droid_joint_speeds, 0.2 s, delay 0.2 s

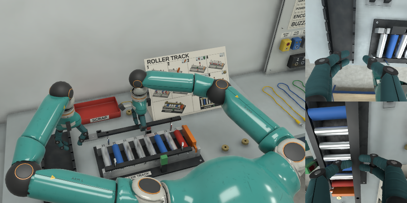R joints 128 16 -79 55 104 -93 67, 518 126 119, -1 0 -100, 100 0 -1, 14, tips 0 -17 130, 12 14 131, -12 14 131. L joints 102 100 -61 103 -73 101 -59, 447 403 172, 0 0 -100, 0 -100 0, 31, tips 0 25 145, 12 -24 147, -12 -24 147. Torso joints 406. Base. Camera -404 377 1003, 75 -25 -62, -31 -95 0

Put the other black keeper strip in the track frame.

[-0.04, 0.00, -0.01, 0.02, -0.03, 0.04, 0.01, 1.00, 0.000, 0.000, 0.000, 0.000, 0.000, 0.000, 0.000, 0.000, 0.000, 0.00, 0.00, 0.00, 0.00, 0.00, 0.00, 0.00, 0.75, 0.000, 0.000, 0.000, 0.000, 0.000, 0.000, 0.000, 0.000, 0.000, 0.000, 0.000, 0.000, 0.00]
